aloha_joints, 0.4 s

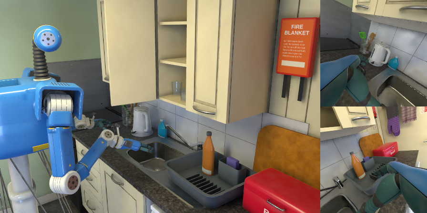R joints -10 19 -31 128 -40 -69 124, 493 -165 1116, 77 33 -54, 40 -92 0, 96, tips 15 -12 123, 21 106 124, 4 106 125. L joints -21 23 -20 133 -31 -58 119, 465 229 1109, 76 -36 -54, -42 -91 1, 96, tips 15 36 107, 21 -130 107, 4 -130 108. Torso joints 861. Base. Camera -168 -1404 1766, 51 81 -28, 85 -53 -2
[-0.364, 0.397, -0.356, 2.313, -0.546, -1.004, 2.081, 1.00, 0.015, 0.036, 0.107, 0.021, -0.130, 0.107, 0.004, -0.130, 0.108, -0.177, 0.334, -0.545, 2.233, -0.693, -1.202, 2.162, 1.00, 0.015, -0.012, 0.123, 0.021, 0.106, 0.124, 0.004, 0.106, 0.125, 0.861, 0.000, 0.000, 0.000]

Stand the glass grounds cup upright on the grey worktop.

[-0.356, 0.379, -0.377, 2.317, -0.572, -1.023, 2.071, 1.00, 0.015, 0.036, 0.106, 0.021, -0.129, 0.108, 0.004, -0.130, 0.108, -0.186, 0.353, -0.524, 2.238, -0.667, -1.184, 2.170, 1.00, 0.015, -0.012, 0.123, 0.021, 0.106, 0.124, 0.004, 0.106, 0.125, 0.861, 0.007, -0.042, 0.014]
